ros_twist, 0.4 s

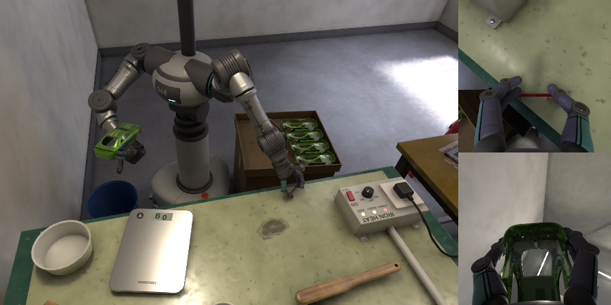R 424 15 813, 70 18 69, -25 97 0, 64, tips 0 -38 96, 8 37 97, -8 38 97. L 217 546 774, 1 58 -82, 98 -19 -12, 31, tips 0 21 96, 8 -21 97, -8 -21 96. Camera 819 663 1491, -62 -35 -70, -52 85 3

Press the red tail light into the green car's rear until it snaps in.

right_twist: {linear: {x: 0.000, y: 0.000, z: 0.000}, angular: {x: 0.00, y: 0.00, z: 0.00}}
right_gripper: {position: 0.049}
right_thumb: {thumb_x: 0.000, thumb_y: 0.000, thumb_z: 0.000}
right_index: {index_x: 0.000, index_y: 0.000, index_z: 0.000}
right_middle: {middle_x: 0.000, middle_y: 0.000, middle_z: 0.000}
left_twist: {linear: {x: -0.002, y: -0.009, z: -0.002}, angular: {x: 0.00, y: 0.00, z: 0.42}}
left_gripper: {position: 0.031}
left_thumb: {thumb_x: 0.000, thumb_y: 0.000, thumb_z: 0.000}
left_index: {index_x: 0.000, index_y: 0.000, index_z: 0.000}
left_middle: {middle_x: 0.000, middle_y: 0.000, middle_z: 0.000}
